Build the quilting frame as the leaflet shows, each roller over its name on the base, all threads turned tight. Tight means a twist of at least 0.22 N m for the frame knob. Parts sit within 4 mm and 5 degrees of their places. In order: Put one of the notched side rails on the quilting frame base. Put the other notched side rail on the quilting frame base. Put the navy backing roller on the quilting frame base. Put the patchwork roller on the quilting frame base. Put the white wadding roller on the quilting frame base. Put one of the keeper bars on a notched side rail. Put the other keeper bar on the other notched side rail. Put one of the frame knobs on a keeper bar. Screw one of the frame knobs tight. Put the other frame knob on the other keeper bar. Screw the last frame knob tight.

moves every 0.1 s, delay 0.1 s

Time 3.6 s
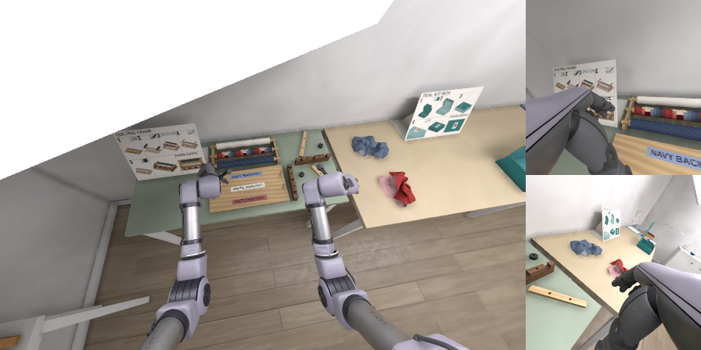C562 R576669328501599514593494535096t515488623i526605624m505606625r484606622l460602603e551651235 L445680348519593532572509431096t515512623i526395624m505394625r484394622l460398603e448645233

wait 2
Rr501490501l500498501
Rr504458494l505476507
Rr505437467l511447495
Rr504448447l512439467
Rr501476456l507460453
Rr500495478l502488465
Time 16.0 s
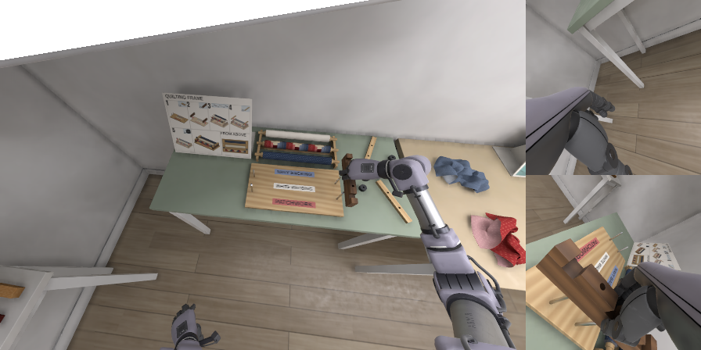C562 R585662335503594535401500510018t515528624i522561625m505561625r488541557l473539552e615627239 L435710205498597474558480421096t515512623i526395624m505394625r484394622l460398603e433618127

Rr500501499l500501499
hold
R500500500
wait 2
R501500500
hold
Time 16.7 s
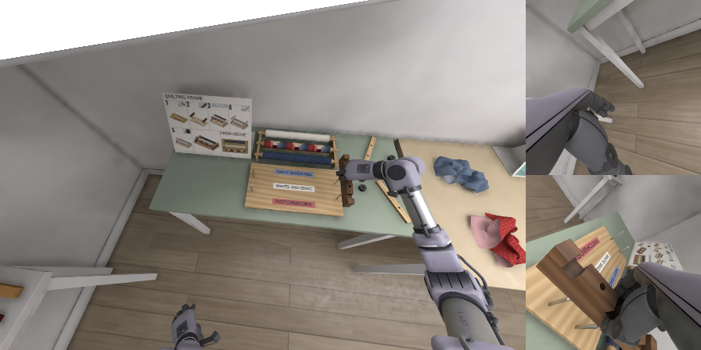C562 R584663335503594535401500510018t515528624i522561625m505561625r488543555l472540551e614627239 L435710205499597474558480421096t515512623i526395624m505394625r484394622l460398603e433618127

hold
hold
R500500500499499500500
hold
R500500501499500500500
R500501500499500500500
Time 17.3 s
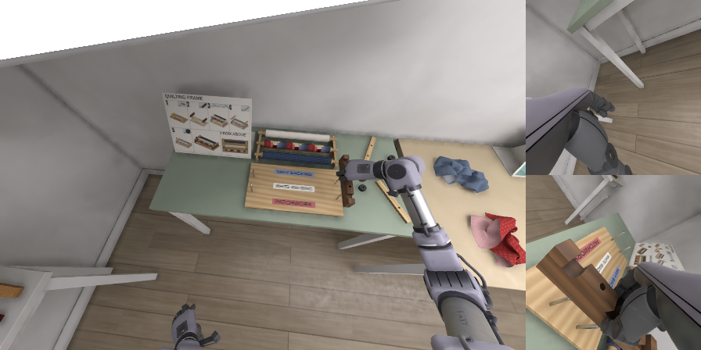C562 R585663335503594534400500509018t515528624i522561625m505561625r488543555l472540551e614627240 L435710205499597474558480421096t515512623i526395624m505394625r484394622l460398603e433618127

hold
R500500500499500500500
R500500501498500500500
R500500501498499500500
R500501501
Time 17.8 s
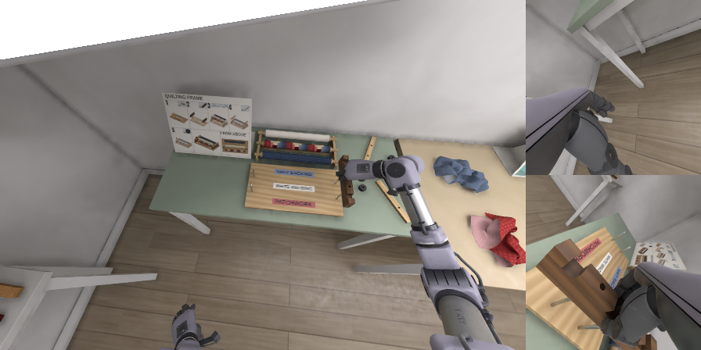C562 R585664335503595532400500509018t515528624i522561625m505561625r488543555l472540551e613628241 L435710205499597474558480421096t515512623i526395624m505394625r484394622l460398603e433618127

R500501500499500500500
R500502500499500500500
R500503500499500500500t502528490m500488495
R500505500
R500507500
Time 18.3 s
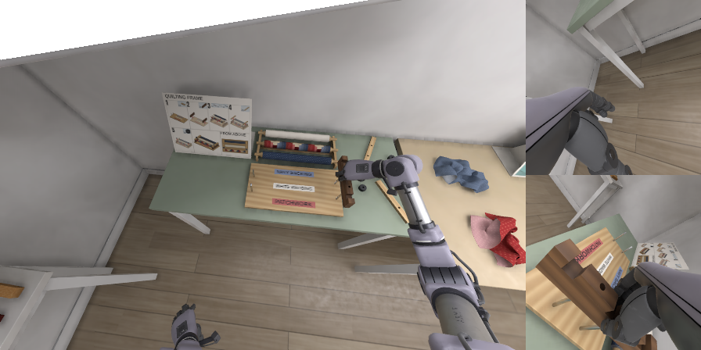C562 R584666335503595530400500508018t514528624i522561625m505561625r488543555l472540551e611629242 L435710205499597474558480421096t515512623i526395624m505394625r484394622l460398603e433618127

R500509500
R500510500
R500510500
R500510500
R501513499
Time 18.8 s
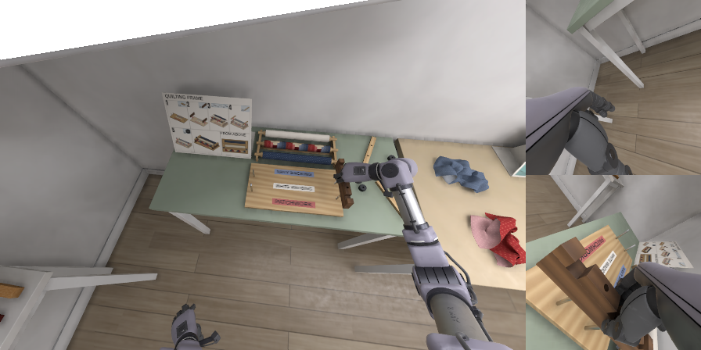C562 R584671335503595530400500509018t514528624i522561625m505562625r488543555l472540551e609631241 L435711205499597474558480421096t515512623i526395624m505394625r484394622l460398603e433618127

R500516499
R500519500
R501520500
R500519500
R500516500
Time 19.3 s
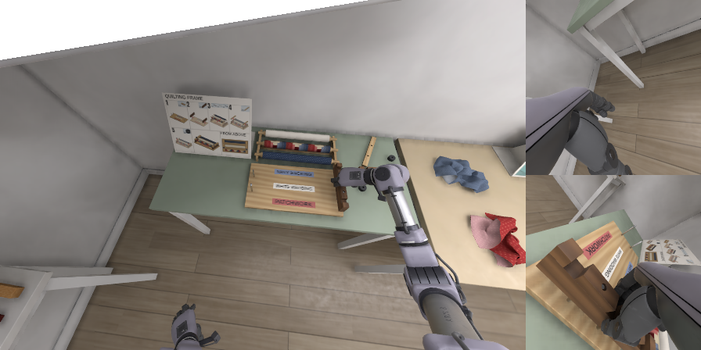C562 R584681335502595530400500509018t514528624i522561625m505561625r488543555l472540551e605634241 L435710205499597474558480421096t515512623i526395624m505394625r484394622l460398603e433618127

R500512500500499499500
R500509500
R500507500
R501505500
hold
